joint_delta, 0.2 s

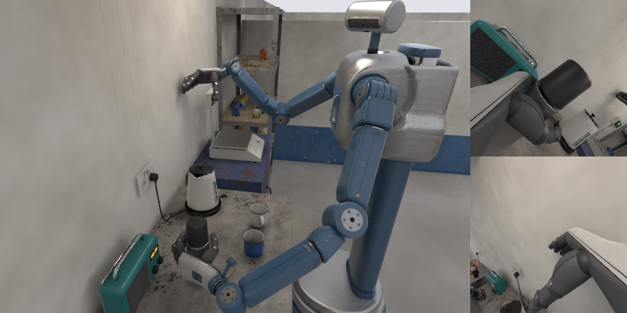R joints 47 18 -17 99 65 -66 29, 829 -26 515, 3 80 -60, 91 23 35, 136, tips 21 -16 175, 30 148 177, 6 149 178, -18 150 173, -40 147 146. L joints 13 43 5 46 137 -78 -20, 676 600 143, 17 -99 -1, -98 -17 -4, 76, tips 21 -17 176, 30 -114 178, 6 -116 178, -17 -117 172, -38 -126 155. Torso joints 577. Camera 406 1387 869, 15 -89 -44, -98 -17 0

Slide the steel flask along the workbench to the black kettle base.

L500500500500500501501498t500503500i500505500m500505500r500505500l500498500
